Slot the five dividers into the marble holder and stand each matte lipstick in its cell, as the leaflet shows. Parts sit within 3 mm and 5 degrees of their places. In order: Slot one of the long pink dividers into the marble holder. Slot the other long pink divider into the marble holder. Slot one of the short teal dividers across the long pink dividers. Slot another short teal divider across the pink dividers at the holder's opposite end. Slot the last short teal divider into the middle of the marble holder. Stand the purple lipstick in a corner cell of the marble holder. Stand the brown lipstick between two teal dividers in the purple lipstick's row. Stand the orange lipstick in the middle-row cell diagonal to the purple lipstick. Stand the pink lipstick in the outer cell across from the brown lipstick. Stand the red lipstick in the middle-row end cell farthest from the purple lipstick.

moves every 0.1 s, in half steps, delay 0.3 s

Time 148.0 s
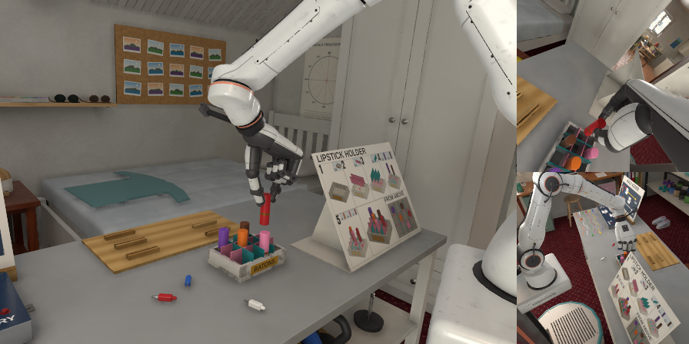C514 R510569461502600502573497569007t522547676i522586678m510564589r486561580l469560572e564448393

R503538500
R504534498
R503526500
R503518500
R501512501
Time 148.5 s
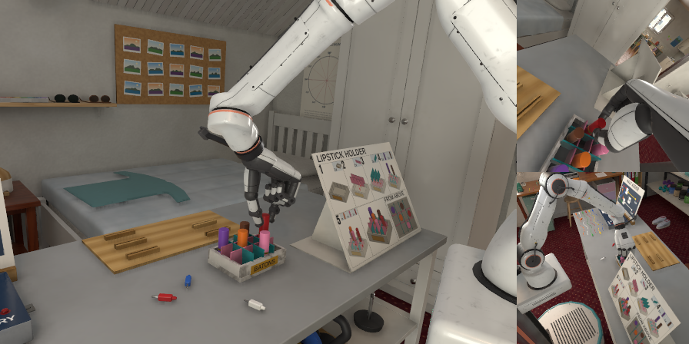C514 R511582460502600503573497568007t522547676i522586678m510564589r486561580l469560572e559453395

hold
R501500499
hold
hold
Rt501507499i501493499
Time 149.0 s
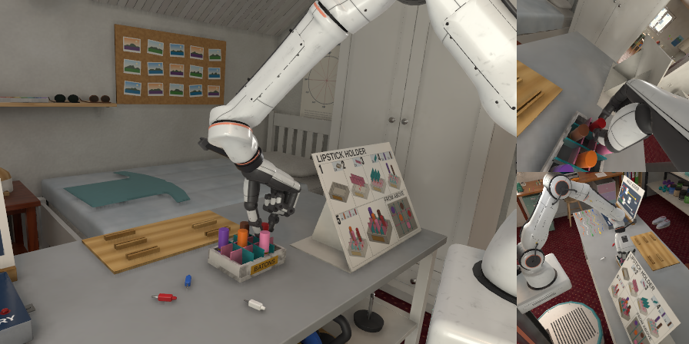C514 R511587460502600503573497568007t522547676i522586678m510564589r486561580l469560572e557455397

Rt500502500i500498500
Rt500499500i500501500
hold
Rt500498499i500502499
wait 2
Rt500498500m500500503r500499502l500499502
R503496500t500497501i499502501m500498507r500496505l501497504
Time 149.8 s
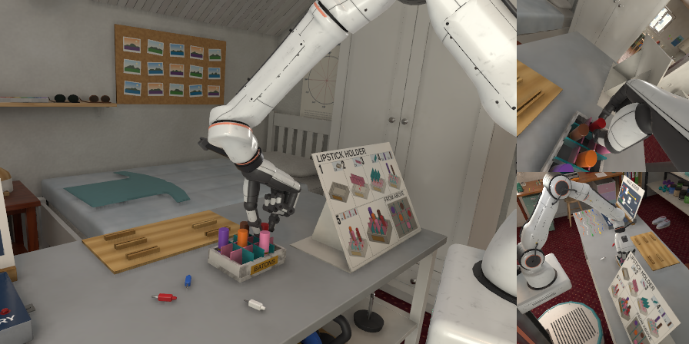C514 R511587460502600503573497568010t521545676i522589677m510564589r486561580l469560572e557455397

R503484500i499503501m500496508r500497509l501497508
R503470500t500498501m499499509r500499505l501499504
R501456499r500500503l500499502
R501452493501500499500t500497500i500502500m499501506r500500503l500500502
R501466466i500502500m500500503l500500504
R502486442m500500503r500500503
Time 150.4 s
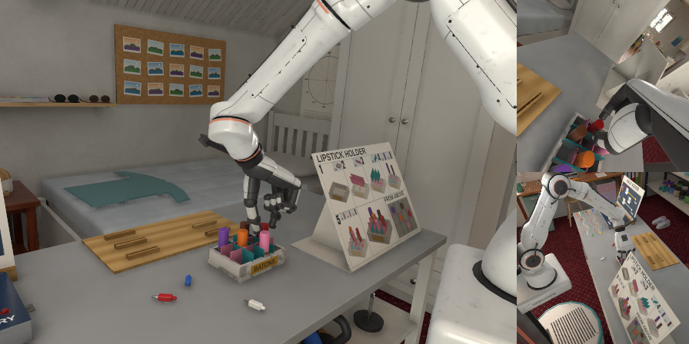C514 R511584460502600503573497568014t521541676i521593678m509561598r486558587l469557579e558453396

R502498442m500501503r500500503
R501502457499498499500r500500503l501499502
R502500477
Rm500500501
hold
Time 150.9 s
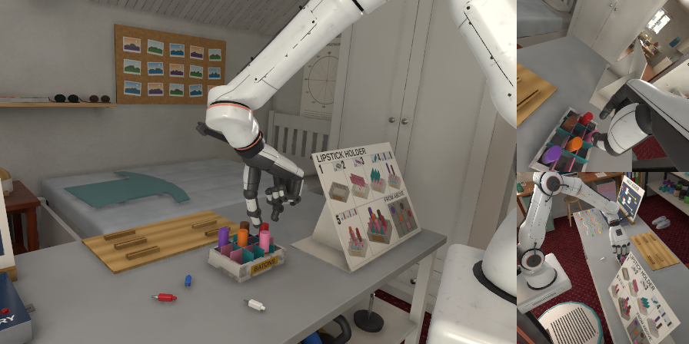C514 R511577452503600504573496568019t521538677i522595678m509561603r486558591l469557582e562449390

Rl500500501
R503502500
R503512500499502501500r500499501
R501522501
R501526501
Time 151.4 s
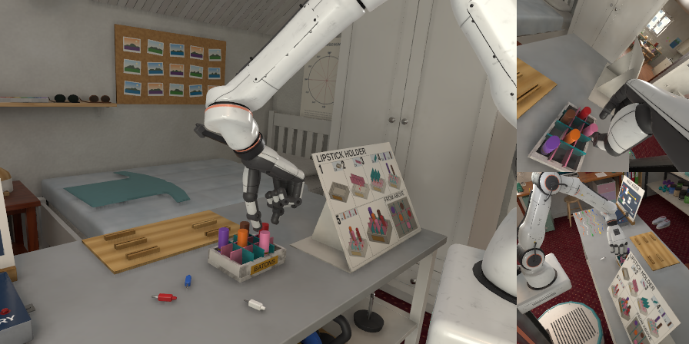C514 R511577448503600503572496569019t521538676i522595678m509562606r486558593l470556584e562449389

R503528500t501502500i500496500
R503526500t500505500i500494500
R501522499i500494500
R501512499t500504500i500493499
Rt500504500i500495500
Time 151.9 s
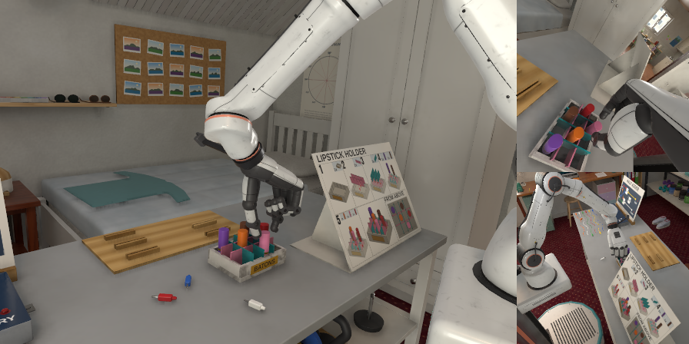C514 R511583448503600502573496568019t521538676i522595678m509562606r486557594l469556585e559451390

hold
Rt500499500i500499500
Rt501503499i501495498m500500499r500501498l501500499
Rt500507498i501492497m500499495r500500496l501500496
Rt501510497i501491497r500500496
